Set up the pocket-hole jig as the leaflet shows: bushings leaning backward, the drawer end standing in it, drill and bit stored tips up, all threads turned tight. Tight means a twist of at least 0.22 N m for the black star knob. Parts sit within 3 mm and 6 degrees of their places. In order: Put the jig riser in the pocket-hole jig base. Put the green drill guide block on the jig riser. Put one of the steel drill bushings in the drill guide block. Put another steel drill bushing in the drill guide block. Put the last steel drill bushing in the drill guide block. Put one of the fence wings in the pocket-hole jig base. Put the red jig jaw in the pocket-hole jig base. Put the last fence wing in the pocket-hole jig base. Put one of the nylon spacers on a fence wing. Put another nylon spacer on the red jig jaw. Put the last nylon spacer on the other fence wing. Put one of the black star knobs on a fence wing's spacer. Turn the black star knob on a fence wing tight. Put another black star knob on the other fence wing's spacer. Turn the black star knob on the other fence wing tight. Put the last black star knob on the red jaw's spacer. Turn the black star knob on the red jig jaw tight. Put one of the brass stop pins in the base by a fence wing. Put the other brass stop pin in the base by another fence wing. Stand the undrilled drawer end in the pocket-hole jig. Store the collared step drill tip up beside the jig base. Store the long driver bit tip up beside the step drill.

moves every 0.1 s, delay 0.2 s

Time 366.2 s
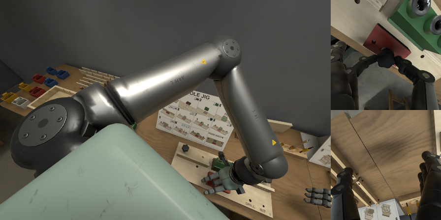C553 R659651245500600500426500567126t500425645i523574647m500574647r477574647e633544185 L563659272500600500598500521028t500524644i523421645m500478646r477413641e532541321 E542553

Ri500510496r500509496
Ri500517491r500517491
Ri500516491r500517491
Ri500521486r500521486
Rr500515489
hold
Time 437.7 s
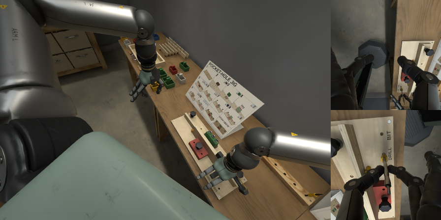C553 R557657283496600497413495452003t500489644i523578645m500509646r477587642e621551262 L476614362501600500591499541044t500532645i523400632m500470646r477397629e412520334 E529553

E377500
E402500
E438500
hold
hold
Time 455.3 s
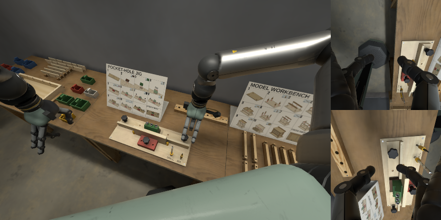C553 R536631334499600499466499406041t500470645i523600632m500528647r477603629e603531319 L397614313500600501542499591044t500532645i523400632m500470646r477397629e366520250 E488553

R505499507
hold
hold
hold
hold
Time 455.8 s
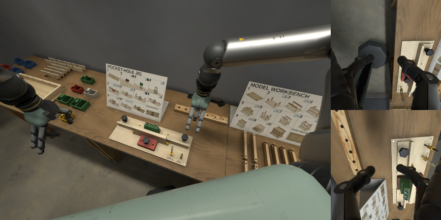C553 R540627342500600500466500406041t500470645i523600632m500528647r477603629e604529317 L397614313500600501542499591044t500532645i523400632m500470646r477397629e366520250 E488553

hold
R501499498
hold
hold
hold
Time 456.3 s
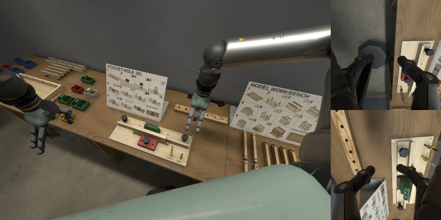C553 R540627342500600500466500406041t500470645i523600632m500528647r477603629e604529317 L397614313500600501542499591044t500532645i523400632m500470646r477397629e366520250 E488553

hold
hold
hold
hold
hold
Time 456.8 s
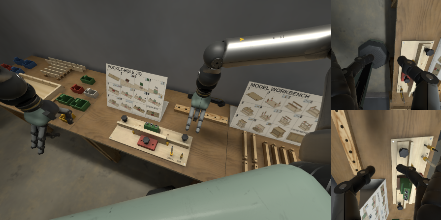C553 R540627342500600500466500406041t500470645i523600632m500528647r477603629e604529317 L397614313500600501542499591044t500532645i523400632m500470646r477397629e366520250 E488553

done
